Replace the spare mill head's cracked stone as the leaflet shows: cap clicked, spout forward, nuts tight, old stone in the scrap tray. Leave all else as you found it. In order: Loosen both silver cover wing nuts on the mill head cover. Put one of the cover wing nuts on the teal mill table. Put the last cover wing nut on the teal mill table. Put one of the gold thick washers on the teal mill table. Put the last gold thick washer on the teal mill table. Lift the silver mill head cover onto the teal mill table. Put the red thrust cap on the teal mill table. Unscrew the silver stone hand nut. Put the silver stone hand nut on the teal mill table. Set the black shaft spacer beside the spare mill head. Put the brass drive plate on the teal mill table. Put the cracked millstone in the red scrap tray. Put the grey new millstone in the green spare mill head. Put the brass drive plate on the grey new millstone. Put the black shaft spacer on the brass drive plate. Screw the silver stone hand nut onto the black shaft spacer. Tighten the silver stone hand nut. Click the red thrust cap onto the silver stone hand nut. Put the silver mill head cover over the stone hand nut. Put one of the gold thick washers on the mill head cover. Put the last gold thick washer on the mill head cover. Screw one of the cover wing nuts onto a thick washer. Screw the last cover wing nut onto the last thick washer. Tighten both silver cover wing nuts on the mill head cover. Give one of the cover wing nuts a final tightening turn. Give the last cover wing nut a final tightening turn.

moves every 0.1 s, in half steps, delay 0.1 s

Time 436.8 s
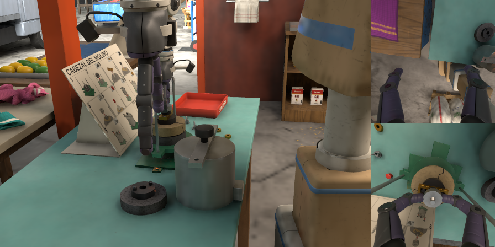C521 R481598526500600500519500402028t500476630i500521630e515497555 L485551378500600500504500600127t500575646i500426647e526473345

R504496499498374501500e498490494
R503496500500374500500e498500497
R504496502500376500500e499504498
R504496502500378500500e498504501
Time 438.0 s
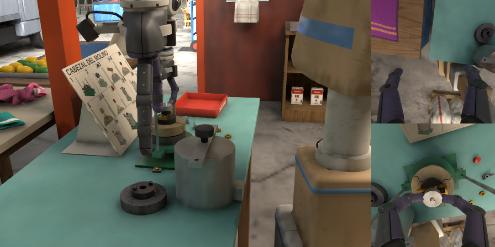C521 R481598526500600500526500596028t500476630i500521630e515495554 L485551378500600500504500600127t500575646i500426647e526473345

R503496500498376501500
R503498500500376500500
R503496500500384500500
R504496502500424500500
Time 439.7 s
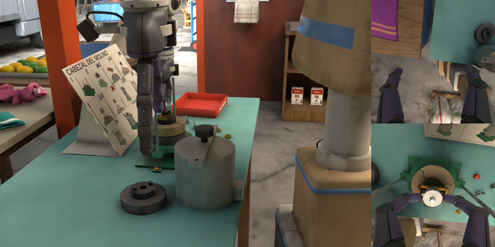C521 R481598526500600499523501597038t500472630i500526631e516497556 L485551378500600500504500600127t500575646i500426647e526473345

R503498500500620500500
R503498500500618500500
R503498500500618500500
R504498499500616500500e498518497
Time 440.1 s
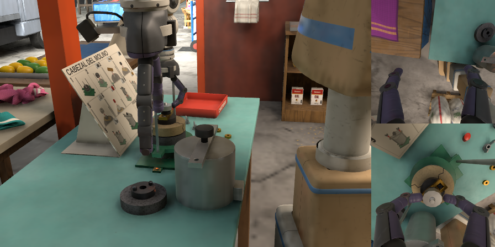C521 R481598526500600500593501537038t500472630i500527631e517503559 L485551378500600500504500600127t500575646i500426647e526473345

R503498498500618500500
R503498500500620500500e498506494
R503498500500620500500
R502496499500616500500e495498491
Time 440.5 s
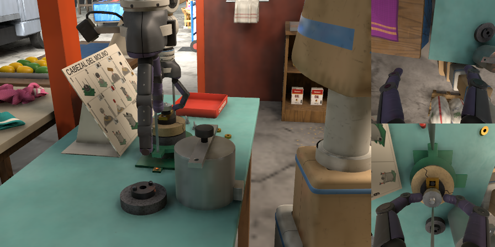C521 R481598526499600500589501455038t500472630i500527631e517505559 L485551378500600500504500600127t500575646i500426647e526472345

R503498500499620498500
R501496502499618498500e498496494
R501496502500618500500e497496492
R500498500500618500500e495500491
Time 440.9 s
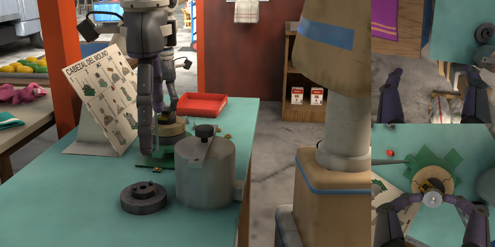C521 R481598526500600500525500403038t500472630i500527631e517505558 L485551378500600500504500600127t500575646i500426647e526473345

R503498500500618500500e498500494
R503498500500620500500
R501496502500616500500e499500496
R502498503500618500500
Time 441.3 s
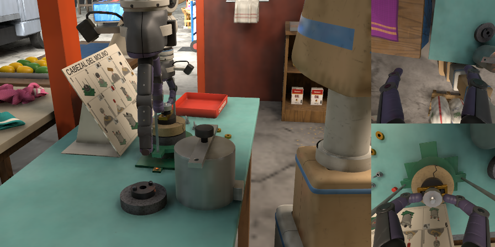C521 R480598526500600500444500417038t500472630i500527631e517505558 L485551378500600500504500600127t500575646i500426647e526473345

R503496500500620500500e498496494
R504498502500618500500
R503498500500616500500e498498494
R502498503500612500500
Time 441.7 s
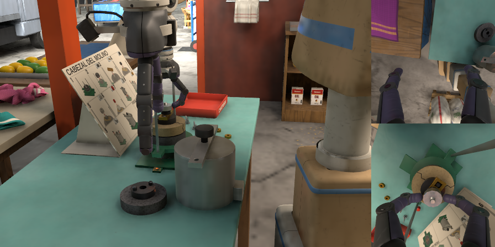C521 R481598526500600500401500488038t500472630i500527631e517506558 L485551378500600500504500600127t500575646i500426647e526473345

R501496502498570501500
R504498502500528500500
hold
hold
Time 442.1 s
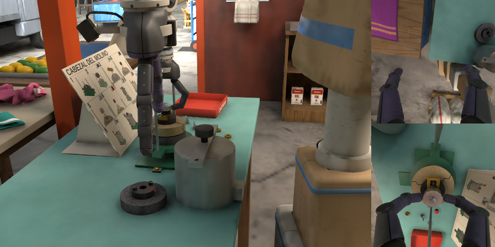C521 R480598526500600500402500519038t500472630i500527631e517506558 L485551378500600500504500600127t500575646i500426647e526473345

Rt500505501i500495500
hold
Rt500504500i500495500
Rt500500499i500498499
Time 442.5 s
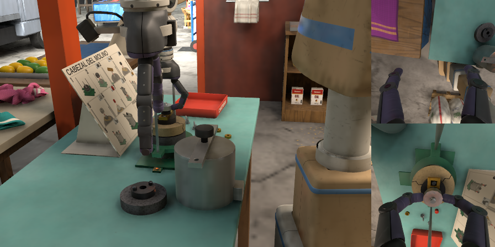C521 R481598526500600500402500519032t500475631i500524631e517506558 L485551378500600500504500600127t500575646i500426647e526473345

Rt500503497i500493496
Rt500506496i500489494
R503498500498496501500t500507497i500488495
R503496500498470501500t500508497i500487495
R503494500501438502500e497482492
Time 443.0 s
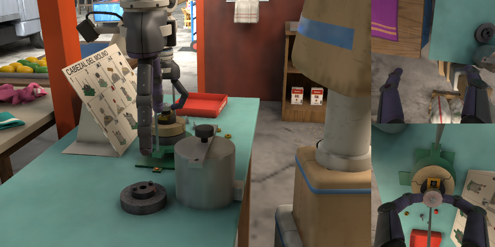C521 R480598526500600500401500516029t500476629i500522630e517506559 L485551378500600500504500600127t500575646i500426647e526473345

R503496500501408502500
R503496500500388500500
R504496499500378500500
R504496499500374500500e492478486
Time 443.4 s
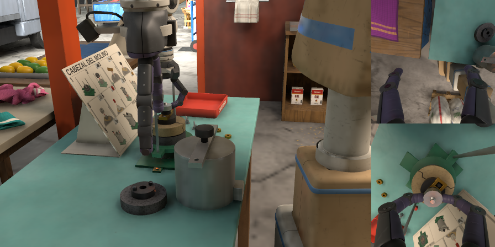C521 R480598526500600500420500439029t500477630i500522630e516502558 L485551378500600500504500600127t500575646i500426647e526473345

R504496499500376500500
R503496500500376500500
R504496499500374500500e492472483
R504496499500376500500e495482484
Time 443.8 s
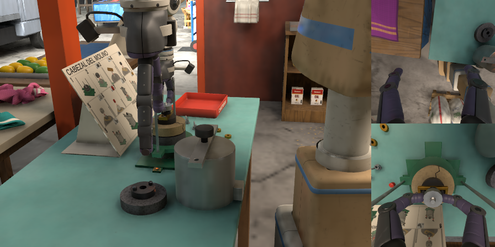C521 R481598526500600500498500400029t500477630i500522630e515497555 L485551378500600500504500600127t500575646i500426647e526473345

R504496499500378500500
R506496501500374500500e498498497
R504496502500376500500e498500497
R504496502500376500500e498500497
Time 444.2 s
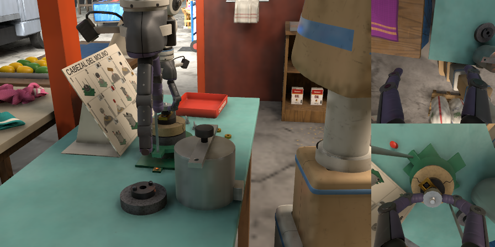C521 R481598526500600500568500427029t500476630i500521630e515495555 L485551378500600500504500600127t500575646i500426647e526473345

R504496502501376502500e499504498
R504496502498376501500e500504500
R504496502500374500500e499504498
R504496502500376500500e498500497
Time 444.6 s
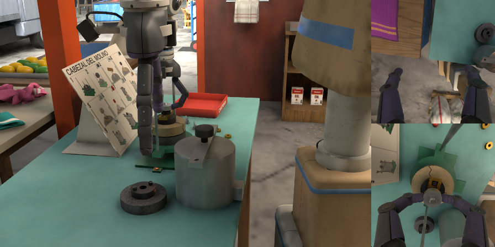C521 R481598526500600500598500518028t500476630i500521630e515495555 L485551378500600500504500600127t500575646i500426647e526473345

R504496502501374502500e499502498
R504496502500372500500
R504496502500378500500e498500497
R503496500500376500500e497506500
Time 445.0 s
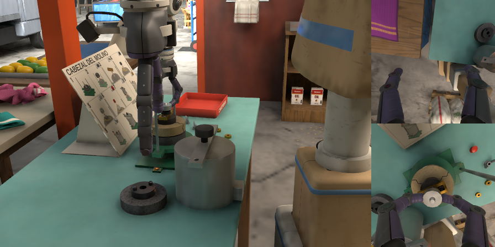C521 R481598526500600500557500582028t500476630i500521630e515495555 L485551378500600500504500600127t500575646i500426647e526473345

R503496500498374501500e500508500
R503496500498374501500e499502496
R503496500500376500500
R503496500501384502500
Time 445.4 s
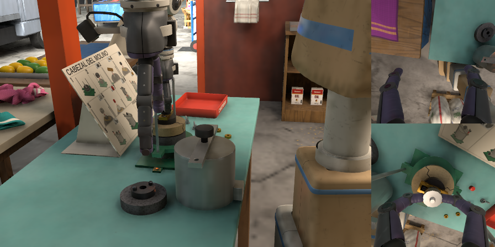C521 R481598526500600500472500596028t500476630i500521630e515495555 L485551378500600500504500600127t500575646i500426647e526473345

R503496500500424500500
R503496500500470500500
hold
hold
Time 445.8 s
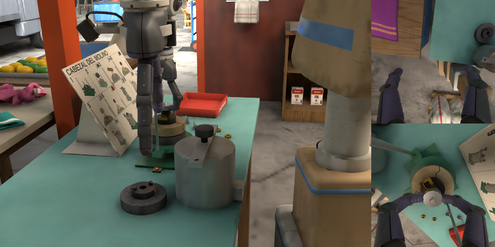C521 R480598526500600500433500574028t500476630i500521630e515493553 L485551378500600500504500600127t500575646i500426647e526473345

Rt500504499i500494498
R504496502498506501500t500500499i500499500
R504496502498516501500t500498500i500502500
R504498502500530500500t500496500i500503500
R504498502500562500500t500496500i500503499
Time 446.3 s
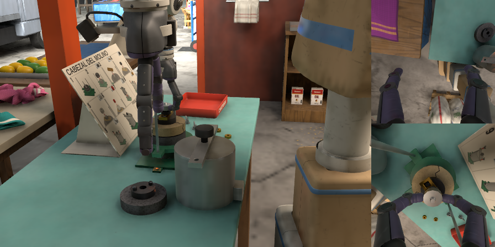C521 R481597526500600500437500578032t500475630i500523631e515493554 L485551378500600500504500600127t500575646i500426647e526473345

R503498500500596500500
R503498500500614500500t500499500
R503498500500616500500t500501500i500501500
R504498502500616500500
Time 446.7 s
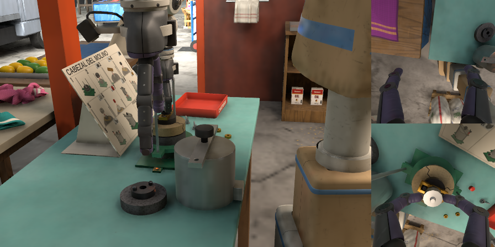C521 R481597526500600500502500600038t500471630i500526630e516498556 L485551378500600500504500600127t500575646i500426647e526473345

R504498502500616500500
R503498500500616500500
R503498500500616500500
R504498499500614500500
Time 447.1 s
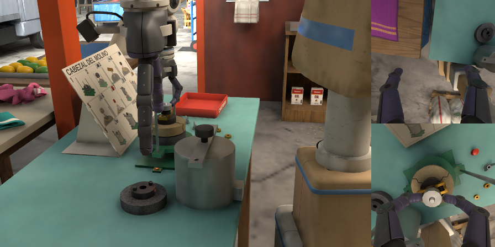C521 R481598526500600500576500565037t500472630i500526630e517502558 L485551378500600500504500600127t500575646i500426647e526473345

R504498499500616500500
R503498500500618500500e499508496
R503498500500620500500
R502496499500616500500e495498491
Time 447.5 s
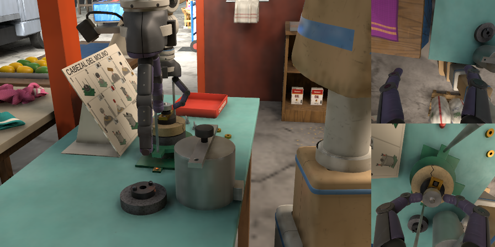C521 R481598526499600500599501488037t500472630i500526630e517505559 L485551378500600500504500600127t500575646i500426647e526473345

R502498499499618498500
R502496499500618500500e495496491
R503498500500616500500
R501496502500618500500e498498494
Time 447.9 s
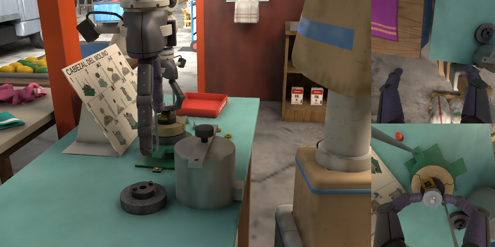C521 R481598526500600500557500418037t500472630i500526630e517505558 L485551378500600500504500600127t500575646i500426647e526473345

R501498502499616498500e497502492
R501496502500614500500e497498492
R503498500500616500500e498498494
R503498500500618500500
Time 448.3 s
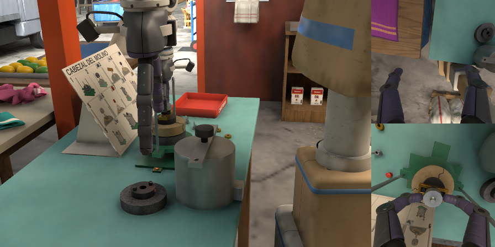C521 R481598526500600500488500401037t500472630i500526630e517505558 L485551378500600500504500600127t500575646i500426647e526473345

R503498500500610500500e499504496
R502498503500570500500
R503496500500526500500
hold
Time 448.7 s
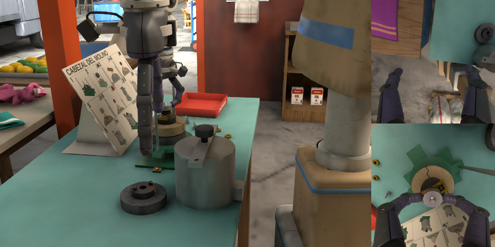C521 R480598526500600500426500433037t500472630i500526630e517505558 L485551378500600500504500600127t500575646i500426647e526473345

hold
Rt500505500i500495500
hold
Rt500504500
